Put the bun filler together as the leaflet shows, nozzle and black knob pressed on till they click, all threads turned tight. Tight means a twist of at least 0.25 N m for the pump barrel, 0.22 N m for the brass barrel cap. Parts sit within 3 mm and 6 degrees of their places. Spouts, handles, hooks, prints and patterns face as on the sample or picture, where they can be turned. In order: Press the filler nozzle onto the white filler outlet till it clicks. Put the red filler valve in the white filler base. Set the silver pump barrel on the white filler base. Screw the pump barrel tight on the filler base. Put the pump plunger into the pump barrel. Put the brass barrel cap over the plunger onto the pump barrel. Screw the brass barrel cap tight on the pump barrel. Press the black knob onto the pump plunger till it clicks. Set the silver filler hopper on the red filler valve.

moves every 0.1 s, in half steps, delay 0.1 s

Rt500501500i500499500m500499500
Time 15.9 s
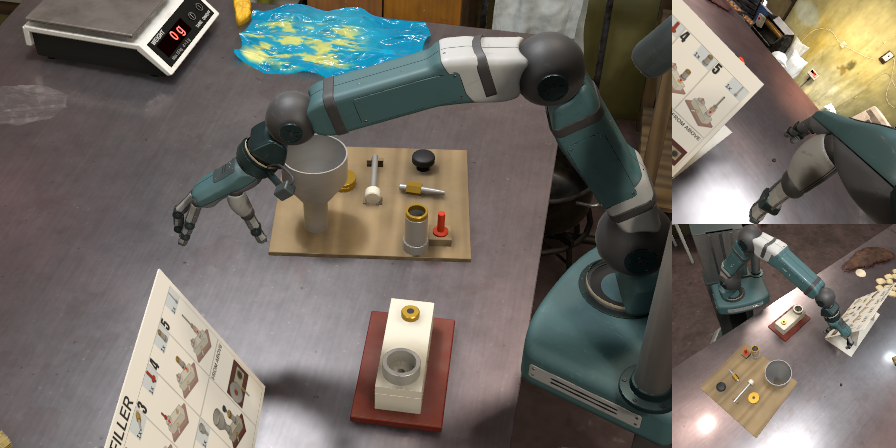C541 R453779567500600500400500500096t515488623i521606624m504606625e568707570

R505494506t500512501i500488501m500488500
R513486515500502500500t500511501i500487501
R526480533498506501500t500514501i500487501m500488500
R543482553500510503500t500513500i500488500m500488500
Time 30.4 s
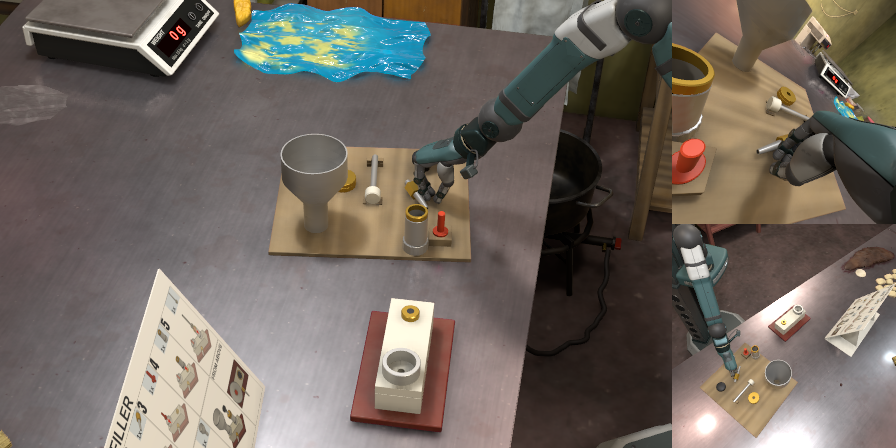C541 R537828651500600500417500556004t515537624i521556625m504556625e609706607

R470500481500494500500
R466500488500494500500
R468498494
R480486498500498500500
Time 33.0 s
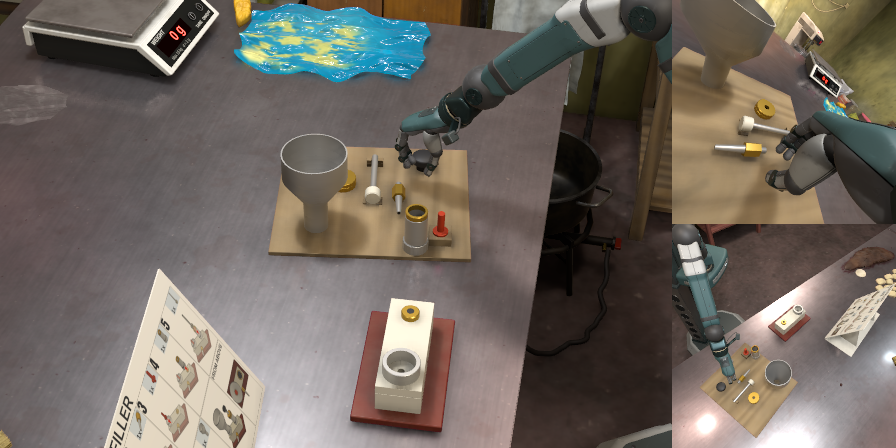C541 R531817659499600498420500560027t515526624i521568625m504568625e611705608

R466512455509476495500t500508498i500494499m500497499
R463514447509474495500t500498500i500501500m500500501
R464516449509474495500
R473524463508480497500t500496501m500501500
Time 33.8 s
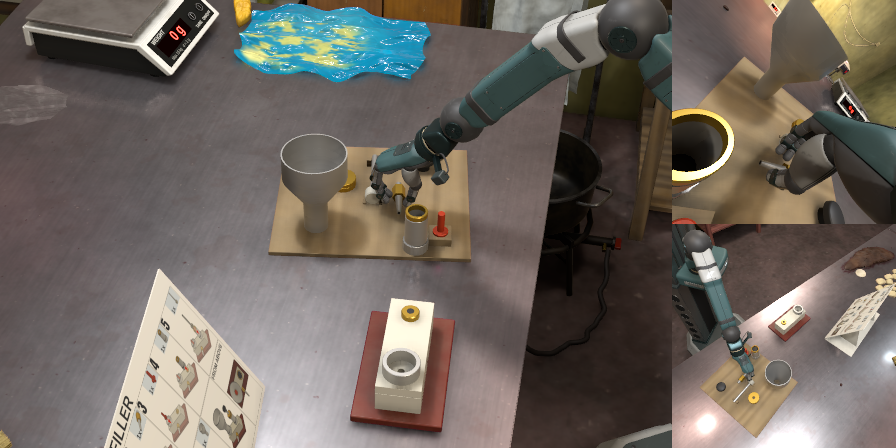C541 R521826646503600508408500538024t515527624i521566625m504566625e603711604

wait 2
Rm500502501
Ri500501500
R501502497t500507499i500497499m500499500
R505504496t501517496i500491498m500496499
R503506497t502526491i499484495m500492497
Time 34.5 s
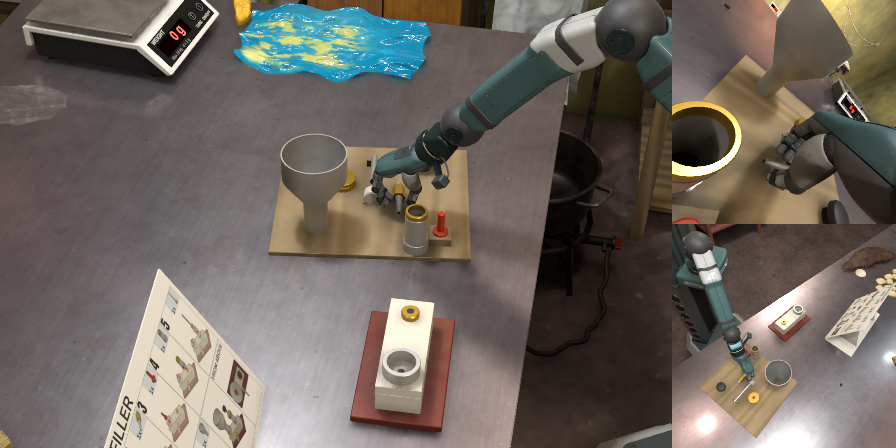C541 R522827646503600508408499538023t515528624i521566625m504565625e602711605

R501506497t502522491i499486495m500492497
R501508497t499488503i500506502m500503501
R502508499t499484504i501507503m500504502
Rt499483504i501508503m500505502
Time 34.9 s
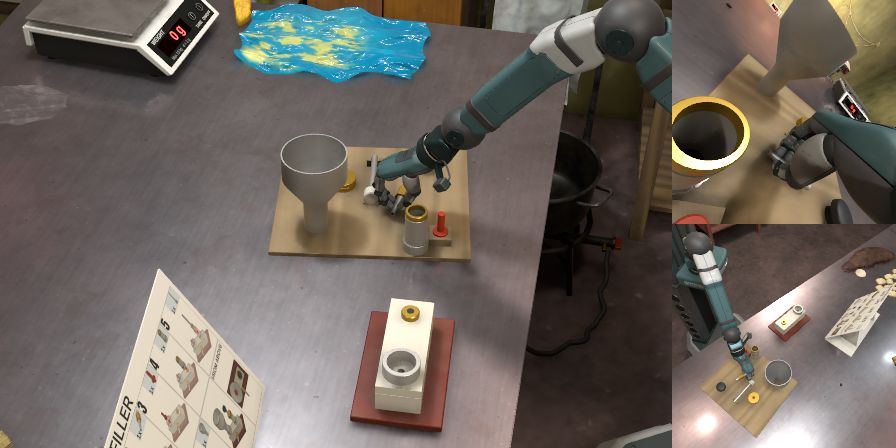C541 R522829645503600508408499538007t516539621i520560623m504562624e602712605

R500500500m500502501
Rt500492501i501507501
Rt500496501m500499500
R500504500t500499501
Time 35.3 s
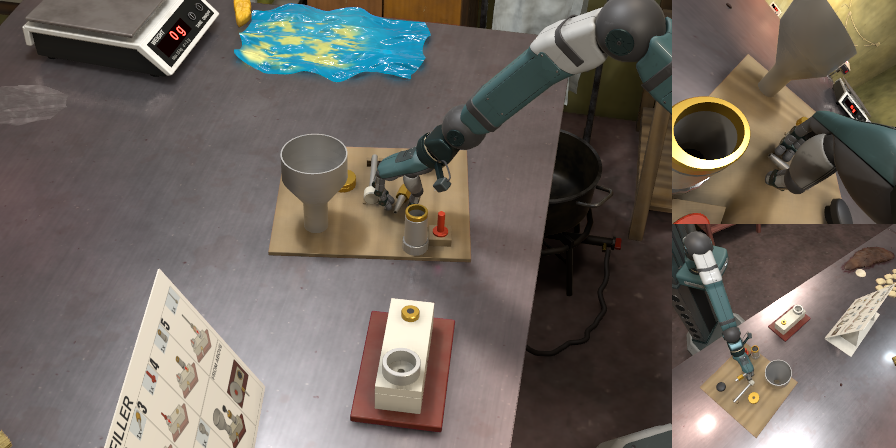C541 R522828645503600508408499538026t515524625i521565626m504566626e602712605

Rt500501500i500502501
hold
Rt501510499i499493500m500494500
Ri499492499
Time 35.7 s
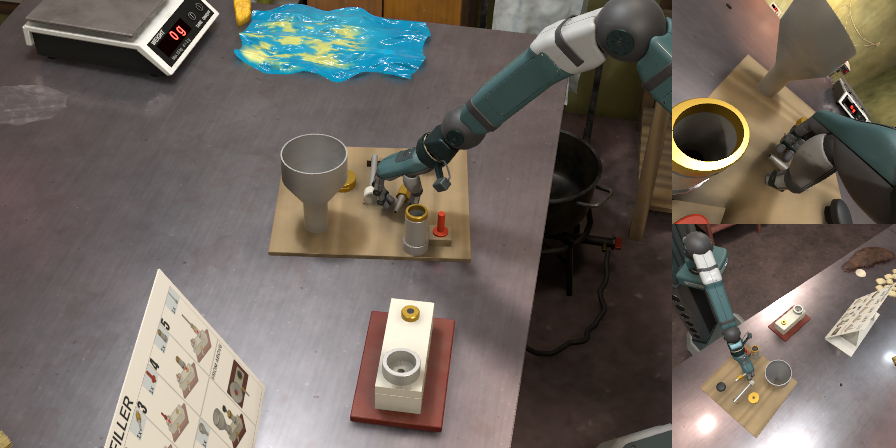C541 R522828645503600508408499538027t515524625i522568626m504565626e602712605

Rt500508499i500491499m500494500
Rt500506500i500491499m500494500
Rt500505500m500494500
Rt500500499i500493500m500499500
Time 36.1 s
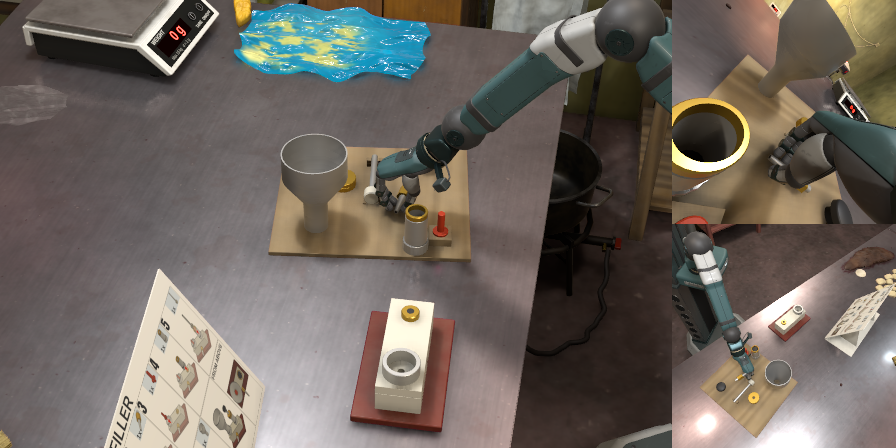C541 R522828645502600508408499538010t515533625i521559626m504558626e602712605

Rt500499499i500494499
Rt500507498i500496498m500496498
Rt501515496i499494497m500494498
Rt502522493i499491496m500492497
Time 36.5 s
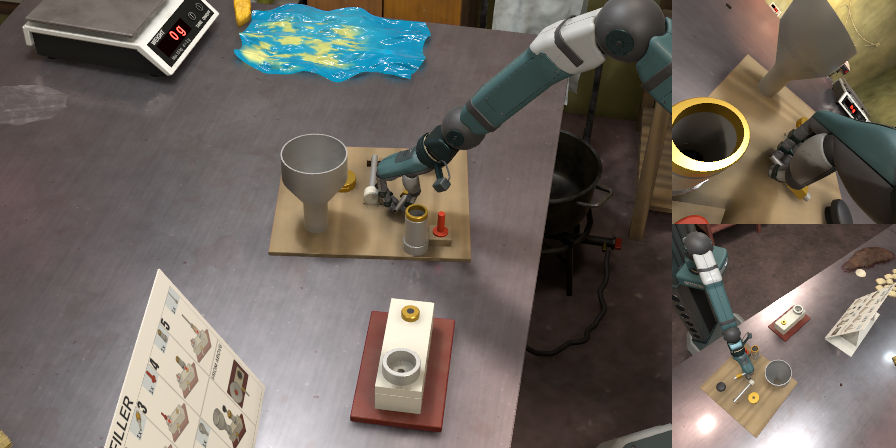C541 R522828645503600508408499538006t515534624i521555625m504556626e602712605

Ri499489496
Rm501492496
hold
hold
R502490499
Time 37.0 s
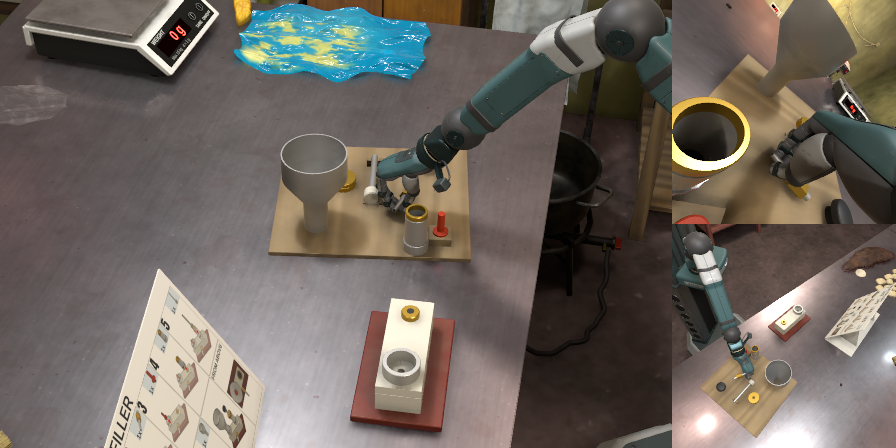C541 R522828645503600508408499538004t516537624i521555625m504555626e602712605

R502476499
R500468500500500500500i499491496
R500472500
R499482503t500497502i500499501m500500502
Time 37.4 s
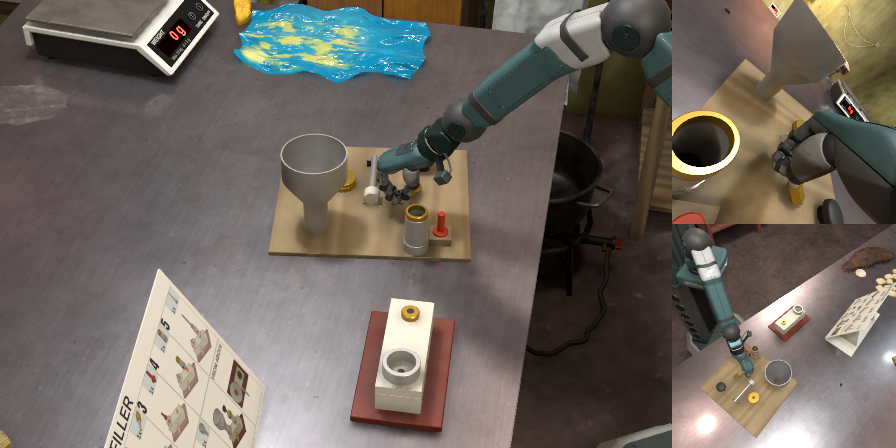C541 R522824645503600508408499538000t515544622i521552624m504550623e603709604

Rt500498502
R500500500t500499502i500498501
Rt500499500i500498499
Rt501508497i499493497m500497498
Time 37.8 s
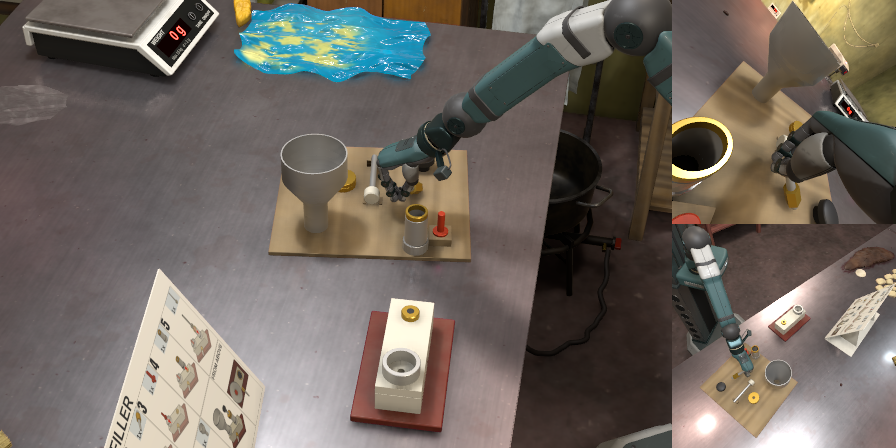C541 R522822645503600508408500538000t515541624i521552626m504550625e604708603

R501502502498504501500t502515494i499489495m500495497
R501508504496508501500t502516494i499489496
R501512504492512503500t501509497i500493498m500498499
R502516506491514505500t501506498i499494498m500499500
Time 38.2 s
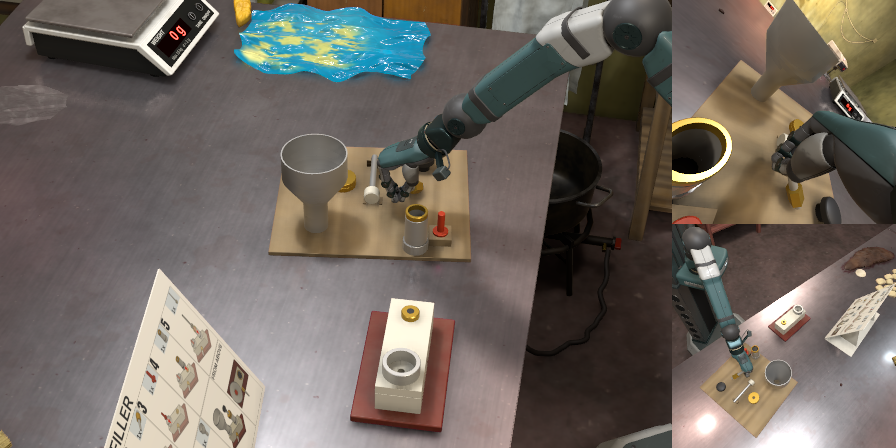C541 R522823646502600505409500541000t515543623i521551625m504549624e604709604

R503518508491516505500
R504518507491514505500
R502512506493512504500
R503508503496508501500
